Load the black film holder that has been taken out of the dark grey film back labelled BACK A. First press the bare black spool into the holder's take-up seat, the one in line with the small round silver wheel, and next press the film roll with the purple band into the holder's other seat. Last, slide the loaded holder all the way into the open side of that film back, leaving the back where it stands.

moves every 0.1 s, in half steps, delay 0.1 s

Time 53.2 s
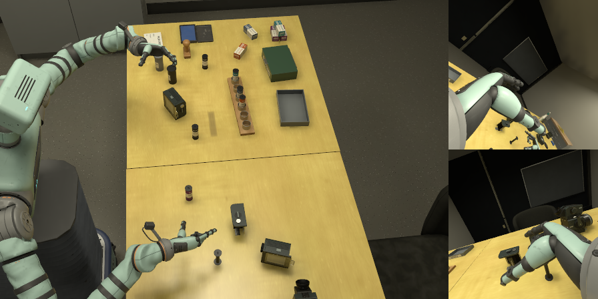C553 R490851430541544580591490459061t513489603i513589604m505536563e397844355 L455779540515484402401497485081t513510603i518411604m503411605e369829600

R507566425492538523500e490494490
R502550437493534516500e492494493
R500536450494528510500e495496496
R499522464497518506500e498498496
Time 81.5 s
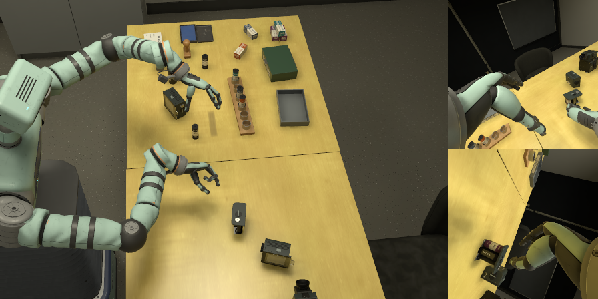C553 R498852474556556439574499567018t513518605i513561606m506536562e443818413 L490803517513588454401514498081t513510603i518411604m503411605e410801581

L495494496
hold
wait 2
R500494496499500498500
R508490486497500495500
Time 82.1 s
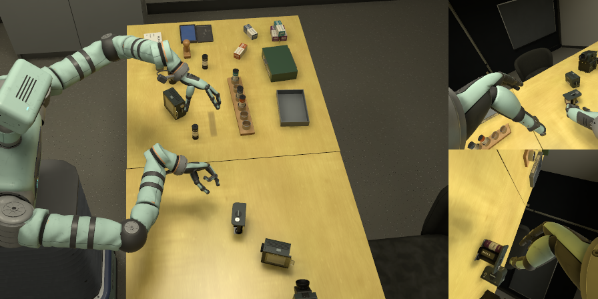C553 R498852474556556439574499567018t513518605i513561606m506536562e443818413 L490803517513588453401514498081t513510603i518411604m503411605e411801581

R520482473495500487500
R531470460493502479500e498504476
R540460444486502471500e496508468
R546452427480502463500e495506457
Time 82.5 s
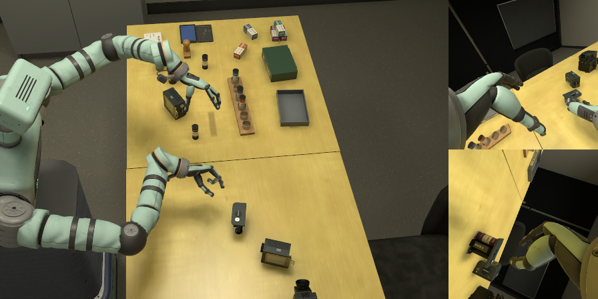C553 R503848469561548437574495567018t513518605i513561606m506536562e443817410 L490803517513588453401514498081t513510603i518411604m503411605e411801581

R547438415474504457500e493504449
R543426403469504451500e491504441
R534414397463506445500e487502434
R522406394457508442500e481502433
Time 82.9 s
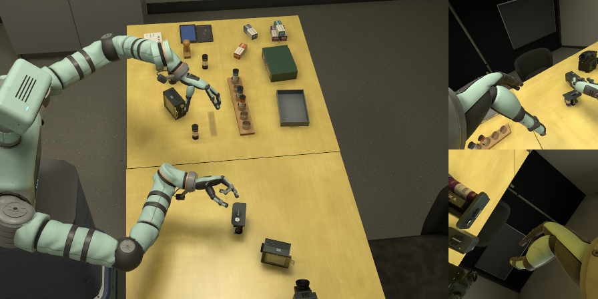C553 R514834451569514429572484567018t513518605i513561606m506536562e441818398 L490803517513588453401514498081t513510603i518411604m503411605e410801581

R508396398450508438500e476502431
R489392406447510438500e471502431
R473392414445512437500e469504435
R461394428442514436500e466504439
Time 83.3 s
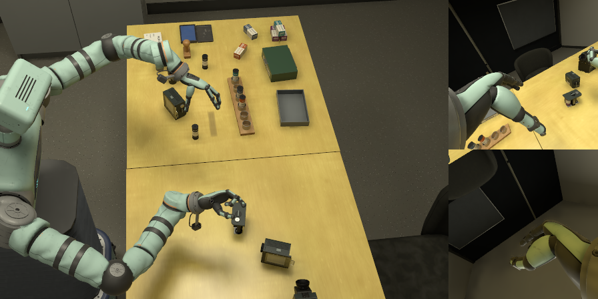C553 R515808426555451432567478571018t513518605i513561606m506536562e433818378 L490803516513588453401514498081t513510603i518411604m503411605e410800581

R450400443439516438500e466502443
R443412454435518440500e464502447
R438426466432520442500e461500450
R437442477429524445500e462500455
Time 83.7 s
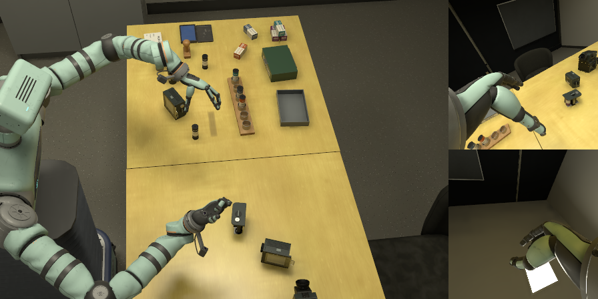C553 R505788416522412457566481573018t513518605i513561606m506536562e427818367 L490803516513588453401514498081t513510603i518411604m503411605e411801581

R440462487426528449500e464496460
R449482494427532454500e466492464
R458496498430532456500e469490469
R467506498433532461500e471490472
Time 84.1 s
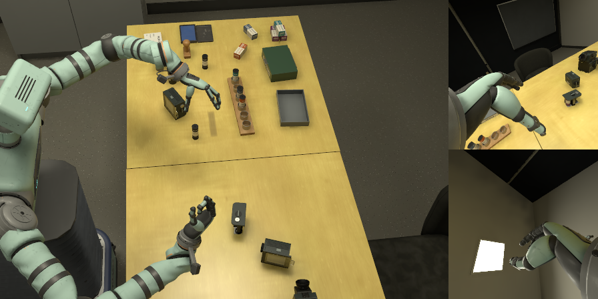C553 R491779415482402511575494566018t513518605i513561606m506536562e418816357 L490803516513588454401514498081t513510603i518411604m503411605e410800581

R476514497438530466500e473488476
R484520495444528469500e479490482
R490520494451524472500e481490486
R493518492458520477500e484490488
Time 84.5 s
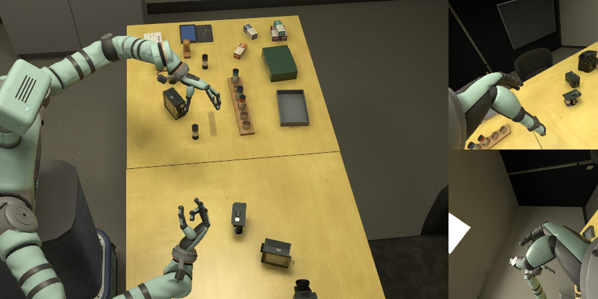C553 R485783416468426559588500548018t513518605i513561606m506536562e411813351 L490803516513588454401514498081t513510603i518411604m503411605e411801581

R496516493468518483500e488490491
R497510495477512487500e493496495
R498502496486506492500
R497500499
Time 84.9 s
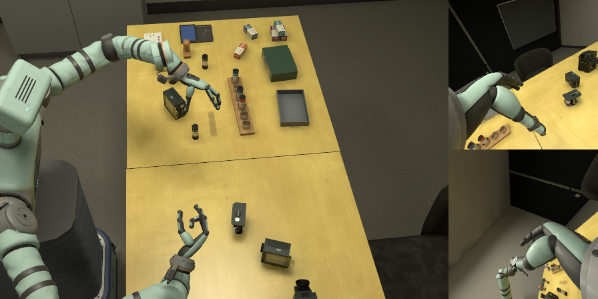C553 R485788414468450581593498536018t513518605i513561606m506536562e407811348 L490803516513588454401514498081t513510603i518411604m503411605e411801581

R496498502
R496496502500500500500
R496496502
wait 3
R496498505
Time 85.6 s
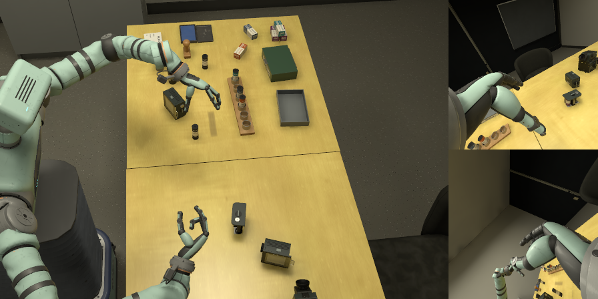C553 R485789414469451582594498535018t513518605i513561606m506536562e407811348 L490803516513588454401514498081t513510603i518411604m503411605e411801581

hold
hold
hold
R498500501 L498500501
R499512503e507512501 L500514500e508518498
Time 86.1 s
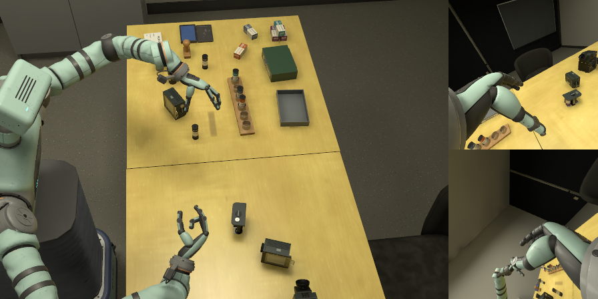C553 R485789415469451581594498535018t513518605i513561606m506536562e407811348 L490803516513588454401514498081t513510603i518411604m503411605e411801581

R501528502498500501500e509524500 L501532502501500502500e513534502
R503542501499500503500e510538497 L504544503e515546506
R503550501e509544495 L503550501498500501500e514548508
R501552502e510546497 L498552501e513552511
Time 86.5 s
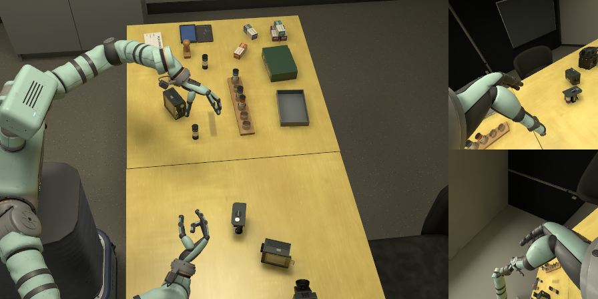C553 R486796415469451582594500535018t513518605i513561606m506536562e408815347 L491810516512588454401513498081t513510603i518411604m503411605e412807582

R498540501e509542495 L496542502500502500500e514548508
R494532501e507538496 L496532502e516542507
R494532501e507538496 L496532500e516542507
R497532499e507538496 L498532501e516544507
